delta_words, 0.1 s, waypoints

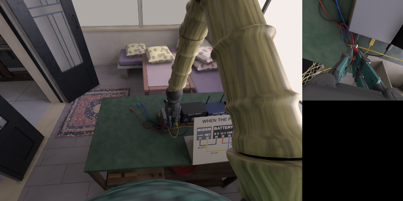R 125 714 513, 2 99 -14, 99 1 16, 11. Base. Head -12 45. Camera 851, 0 71 71, 100 0 0

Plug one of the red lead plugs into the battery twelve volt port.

R right 84 up 2 away 21 tipnear 1 close 11 B500500500 E501500
